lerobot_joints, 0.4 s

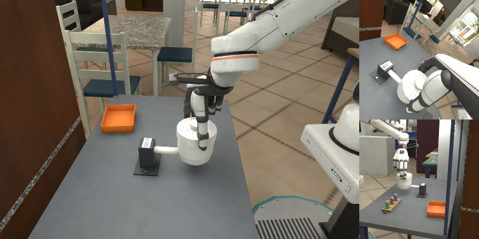R joints -16 17 103 -63 85 93, 595 10 158, 2 0 -100, 9 -100 0, 127, tips 21 -8 177, 34 141 178, 9 141 178, -14 57 94, -30 56 85. Torso joints 493. Base. Camera 700 584 563, -8 -83 -55, -100 8 3
{"j1.pos": -15.7, "j2.pos": 16.9, "j3.pos": 103.1, "j4.pos": -63.4, "j5.pos": 84.7, "j6.pos": 92.7, "grip.pos": 93, "thumb_x.pos": 21.2, "thumb_y.pos": -7.6, "thumb_z.pos": 177.1, "index_x.pos": 33.8, "index_y.pos": 140.9, "index_z.pos": 178.2, "middle_x.pos": 9.2, "middle_y.pos": 140.6, "middle_z.pos": 178.2, "ring_x.pos": -14.2, "ring_y.pos": 57.0, "ring_z.pos": 93.7, "little_x.pos": -30.4, "little_y.pos": 55.6, "little_z.pos": 84.5, "t1.pos": 493.3, "forward.pos": 0.0, "left.pos": 0.0, "turn_left.pos": 0.0}

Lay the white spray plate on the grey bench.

{"j1.pos": -11.9, "j2.pos": 32.1, "j3.pos": 81.1, "j4.pos": -62.7, "j5.pos": 119.2, "j6.pos": 104.0, "grip.pos": 93, "thumb_x.pos": 21.2, "thumb_y.pos": -7.7, "thumb_z.pos": 177.1, "index_x.pos": 33.8, "index_y.pos": 140.8, "index_z.pos": 178.2, "middle_x.pos": 9.2, "middle_y.pos": 141.3, "middle_z.pos": 178.1, "ring_x.pos": -14.3, "ring_y.pos": 57.0, "ring_z.pos": 93.7, "little_x.pos": -29.9, "little_y.pos": 55.6, "little_z.pos": 84.6, "t1.pos": 493.3, "forward.pos": 0.0, "left.pos": -0.1, "turn_left.pos": 0.0}
